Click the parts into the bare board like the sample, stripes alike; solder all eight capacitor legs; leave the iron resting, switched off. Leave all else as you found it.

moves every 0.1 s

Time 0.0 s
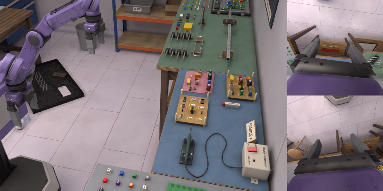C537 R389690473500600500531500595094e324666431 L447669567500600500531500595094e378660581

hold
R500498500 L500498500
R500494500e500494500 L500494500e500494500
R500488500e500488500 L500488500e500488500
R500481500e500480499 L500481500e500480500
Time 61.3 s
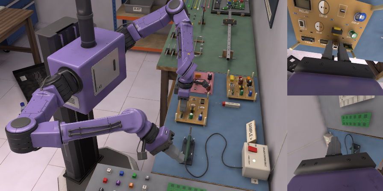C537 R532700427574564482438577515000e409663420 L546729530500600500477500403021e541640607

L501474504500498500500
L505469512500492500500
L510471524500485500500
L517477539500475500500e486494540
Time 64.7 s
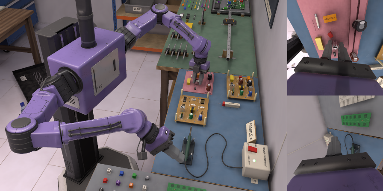C537 R532700427574564482437577515000e409663420 L571733587500600500586500449024e523664655

hold
hold
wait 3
L500496500
L500491500
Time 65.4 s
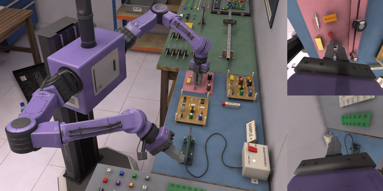C537 R532700427574564482437577515000e409663420 L571733587500600500586500449015e523664655

L500483497500502500500
L499477493500504500500
L499474483500510500500
L498476471500517500500
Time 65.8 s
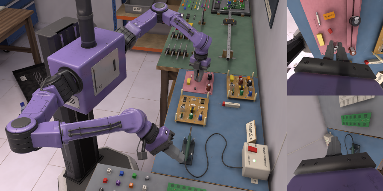C537 R532700427574564482437577515000e409663420 L571726585500600500584500445015e523661654

L498481456500526500500
L497487445500532500500e525465459
L496492437499536500500
L496495434499538500500
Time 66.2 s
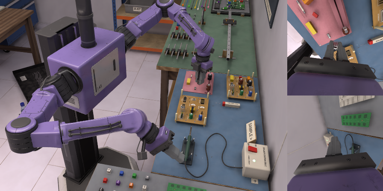C537 R532700427574564482437577515000e409663420 L570720568500600501560501420015e531648640

L496498434499538500500
L496501434499538500500
L495504434499538500500e521499447
L496506436499538500500
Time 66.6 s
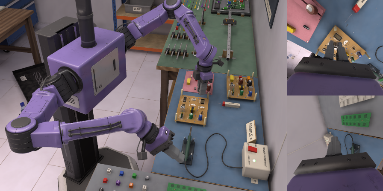C537 R532700427574564482437576515000e409663420 L569720546500600501519501402015e539643620

L496507442499534500500
L497507450499529500500
L498506464499521500500
L499505478499514500500
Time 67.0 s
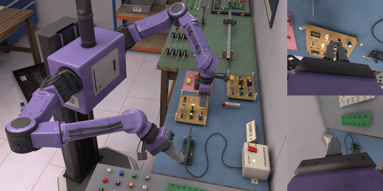C537 R532700427574564482437576515000e409663420 L567723527500600501482501402015e544645604

L500504490
L501503497
L501503500
L501503500
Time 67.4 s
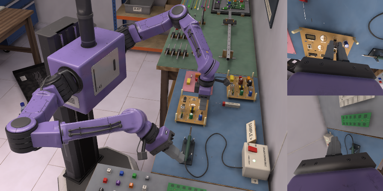C537 R532700427574564482437577515000e409663420 L567724525500600500476500403015e544646602

L500502500
L500502500
hold
hold
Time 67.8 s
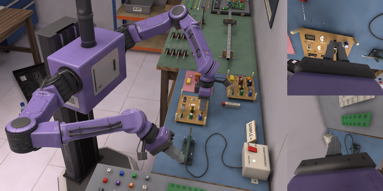C537 R532700427574564482437577515000e409663420 L567725525500600500476500403015e544647602

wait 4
L500501500
L500503500
L500505501500501500500
L500507501
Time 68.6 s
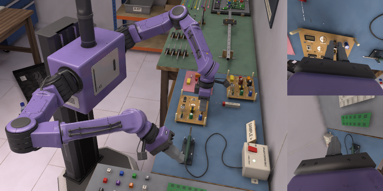C537 R532700427574564482437577515000e409663420 L567726525500600500476500403015e544647602

L500508500
L500509500
L500510500
L500511500
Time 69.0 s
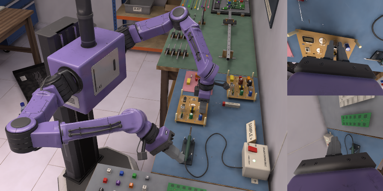C537 R532700427574564482437577515000e409663420 L567729525500600500476500403015e545648601

L500511500e503509501
L500510500e503509501
L500511500e502507501
L500513501
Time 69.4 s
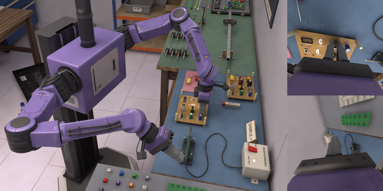C537 R532700427575564482438577515000e409663420 L567730525501600500476500403015e546650602

L500514501
L500514500500500500500
L500513500
L500509500
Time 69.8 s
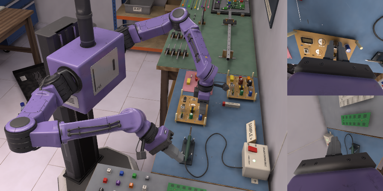C537 R532700427575564482438577515000e409663420 L567731525501600500476500403015e546650601

L500506501
L500505501
hold
hold
L500503500
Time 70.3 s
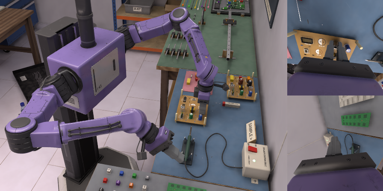C537 R532700427574564482438577515000e409663420 L567731525501600500476500403015e545650602

L500501500500500501510
L500500500500500501506
hold
hold
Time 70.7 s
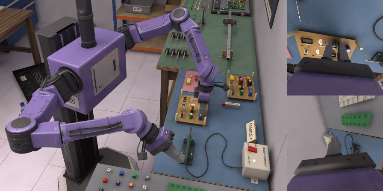C537 R533700427574564482437576515000e409663420 L567731525500600500476500403021e545650602

hold
L500496500
L500491500
L500482501500499500500
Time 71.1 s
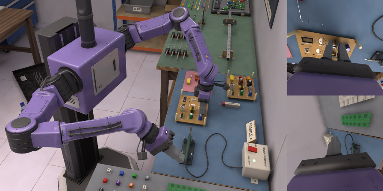C537 R533700427574564482437577515000e409663420 L567729525500600500476500403021e545649602

L501475504500497500500
L504472513500492500500
L507474524500486500500
L511480538500478500500e492491533
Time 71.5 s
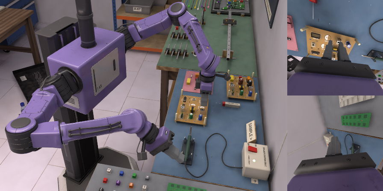C537 R532700427574564482438577515000e409663420 L569720530500600499486499401021e543645606

L514486549500471500511e490494541
L516491558501465500500e488498545
L518494561501463500500
L518496563501462501500
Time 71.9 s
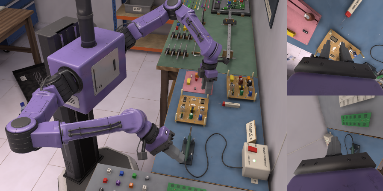C537 R532700427574564482437577515000e409663420 L575716549501600499527499404032e539643621

L518497563500462501500
L518500563500462500500
L518502563501462500500e482513539
L518505563501462500500e483517536
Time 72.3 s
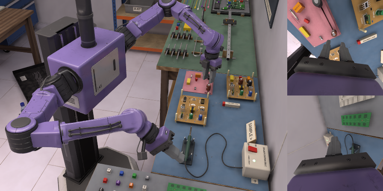C537 R532700427574564482438577515000e409663420 L581716571500600499567499425032e533646636

L518506562501462501500e483520534
L518508559501464500500
L516510555501467500500
L513513544501474500500
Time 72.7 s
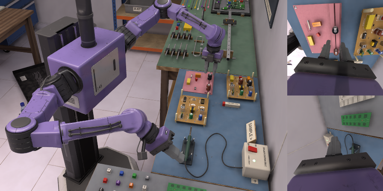C537 R532700427574564482437577515000e409663420 L587719591500600499591499459032e527653648

L509515532501481500500
L506514518501489500500
L503511508
hold
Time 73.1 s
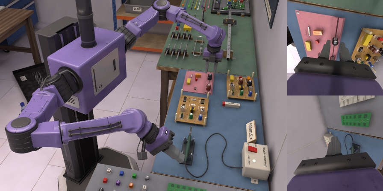C537 R532700427574564482437577515000e409663420 L589723597500600500596500472032e525657651

hold
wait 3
L500502500500499500500
L500504500500498500500
L500508501500497500500
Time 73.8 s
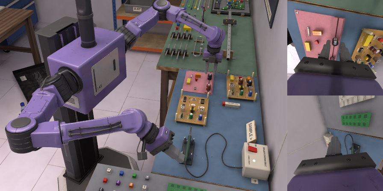C537 R532700427574564482437577515000e409663420 L589724597500600500596500473032e525657651

L500511501500497500500
L499513500
L500513500
L500510500
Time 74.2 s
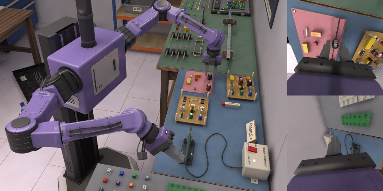C537 R532700427574564482437577515000e409663420 L589728597500600500597500475032e526658651

L500507500500499500500
hold
hold
hold
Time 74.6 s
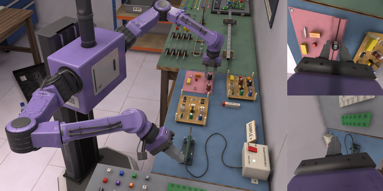C537 R532700427574564482437577515000e409663420 L589730597500600500597500476032e526658650

L500499500500500500469
hold
hold
L500500500
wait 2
L500496500
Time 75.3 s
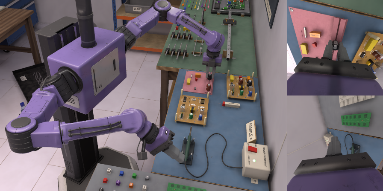C537 R532700427574564482437577515000e409663420 L589730597500600500597500476021e526658650

L500491499
L499483497
L497478492
L494476481
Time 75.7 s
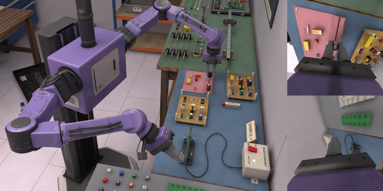C537 R533700427574564482437577515000e409663420 L588724595500600500597500476021e526656650

L490477469e506482487
L486482456e510477479
L483488446e513475473
L481492440e515473466
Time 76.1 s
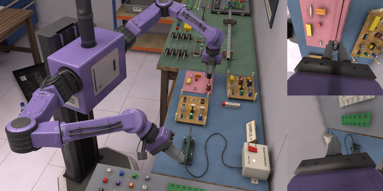C537 R532700427574564482437577515000e409663420 L584718580500600501597500476021e529649644

L480495438e516475462
L480498437e515478459
L480501437e515481456
L481504437e514484453
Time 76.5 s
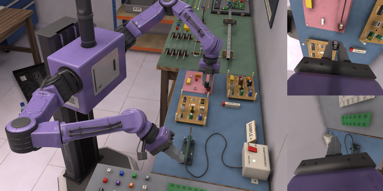C537 R532700427574564482437576515000e409663420 L577718559500600501597500476021e534640629

L481506438e513488452
L482508444e511492455
L484509452e508496461
L489509466499499500500
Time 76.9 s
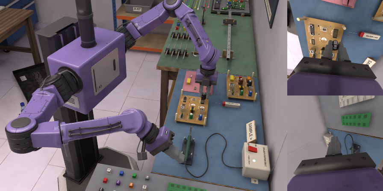C537 R532700427574564482437576515000e409663420 L570720540500600501597500476021e538637613

L494510478
L498510489
L499511496
L500511499
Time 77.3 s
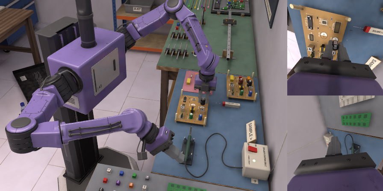C537 R533700427574564482437577515000e409663420 L569724536500600500597500477021e539637608

L500510500
L500507501
L500504501
L500502501
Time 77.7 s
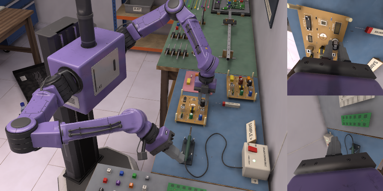C537 R532700427574564482437577515000e409663420 L569727536500600500597500477021e540638607

L500501500
hold
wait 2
L500501500
L500502500
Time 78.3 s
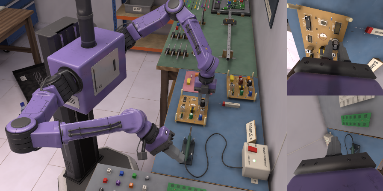C537 R532700427574564482437577515000e409663420 L569727536500600500597500477021e540638607

L500504500499500500500
L500505500
L500507500
L500509500
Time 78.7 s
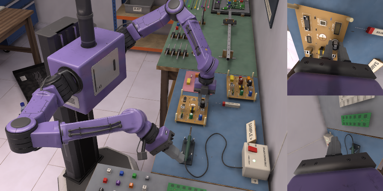C537 R532700427574564482438577515000e409663420 L569728536500600499597500477021e540639607

L500512500
L500514500
L500514500
L500513500
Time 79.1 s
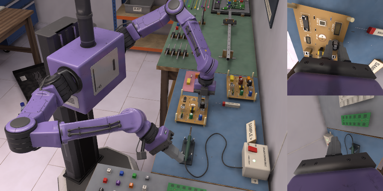C537 R532700427575564482438577515000e409663420 L569730536501600499597499477021e541640606

hold
hold
L500510501
L500506501
hold
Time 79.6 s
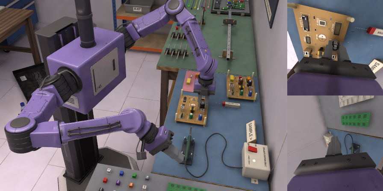C537 R532700427574564482438577515000e409663420 L569730536501600499597499477021e540639607

hold
hold
L500503500
L500501500500500501510
L500500500500500501508
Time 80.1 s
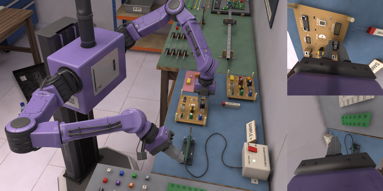C537 R532700427574564482438577515000e409663420 L569730536500600499597500477025e540639607

hold
hold
hold
L500496500e501501503
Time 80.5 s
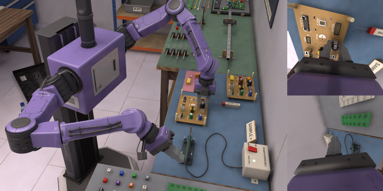C537 R532700427574564482438577515000e409663420 L569730536500600499597500477029e540639607

L500492501
L500483503
L499476506
L499472515
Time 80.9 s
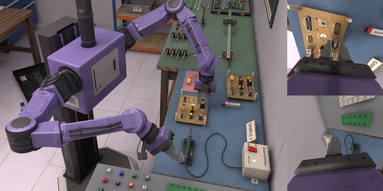C537 R533700427574564482437576515000e409662420 L569725536500600499597500477029e540638609

L498474527
L498481543501499500500
L498487555501499500489e484504552
L497494562501499500500e482512558
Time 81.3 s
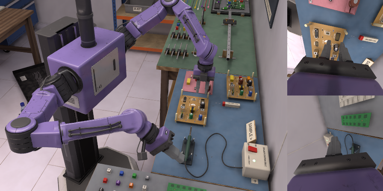C537 R532700427574564482438577515000e409663420 L569717549500600499597500477027e535636622

L497500564501499500500e480520560
L497507560e480525554
L497513554
L497520541
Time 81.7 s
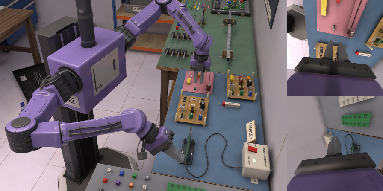C537 R532700427574564482438577515000e409663420 L568718570500600499598499478018e528644642

L498525528
L499529515
L499528507501499500500
L500523502
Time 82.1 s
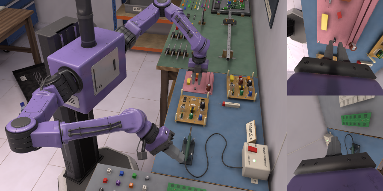C537 R532700427574564482437577515000e409663420 L567727577500600500598500478018e526651647

L500515501
L500508500
hold
hold
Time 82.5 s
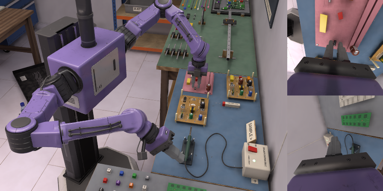C537 R532700427574564482437577515000e409663420 L567732577500600500598500479018e527651647

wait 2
L500497500
L500495500
L499494500
hold
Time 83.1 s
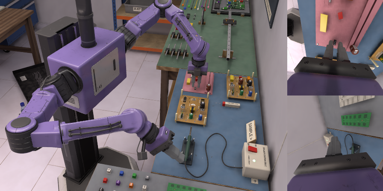C537 R532700427574564482437577515000e409663420 L567730577500600500598500479018e527651647

L499499501
L499502501
L499504501
L500504500
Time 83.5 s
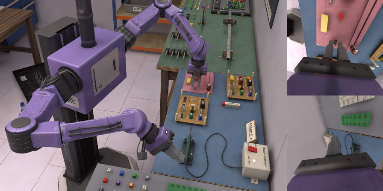C537 R532700427574564482437577515000e409663420 L567731577500600500598500479018e527651647

L500503500
hold
hold
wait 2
L500501500
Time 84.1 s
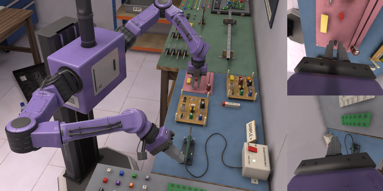C537 R532700427574564482437577515000e409663420 L567731577500600500598500479018e527651647

L500503499
L500506499500501500500
L500508500e503504498
L500508500e502505500
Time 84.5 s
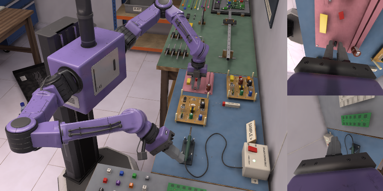C537 R532700427574564482437577515000e409663420 L567733577500600500598500478018e528652647

hold
L500503500
hold
L500500500500500500483
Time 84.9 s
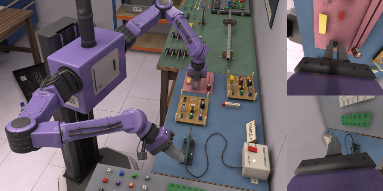C537 R532700427574564482437577515000e409663420 L567734577500600500598500478018e528653647

L500500500
hold
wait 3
L500496500
L499492500500499500500
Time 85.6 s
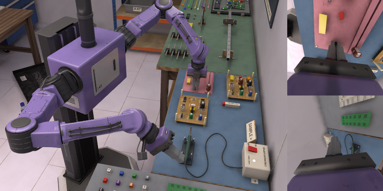C537 R533700427574564482437577515000e409663420 L567734577500600500598500478007e528653647

L499486498500495500500
L497483496500489500500
L496483491500480500500
L493487488500471501500
